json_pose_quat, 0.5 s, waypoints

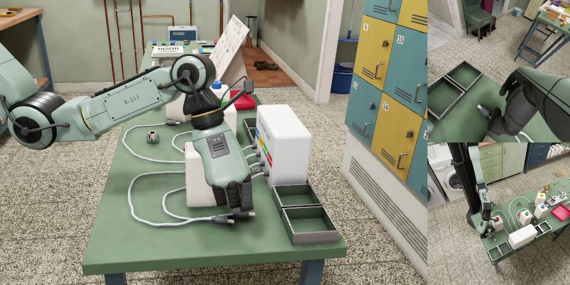R 616 -378 82, 30 23 -93, -18 -94 -29, 21, tips 22 28 129, 23 83 130, 8 53 89, -14 48 80. Camera 293 -928 516, 39 81 -45, 90 -44 0
{"arm": {"position": [0.616, -0.378, 0.082], "rotation": [0.134, -0.975, 0.111, -0.137], "gripper": 0.021, "thumb": [0.022, 0.028, 0.129], "index": [0.023, 0.083, 0.130], "middle": [0.008, 0.053, 0.089], "ring": [-0.014, 0.048, 0.080]}}

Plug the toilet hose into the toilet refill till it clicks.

{"arm": {"position": [0.619, -0.374, 0.058], "rotation": [0.140, -0.970, 0.145, -0.138], "gripper": 0.020, "index": [0.023, 0.084, 0.131], "middle": [0.008, 0.053, 0.090]}}
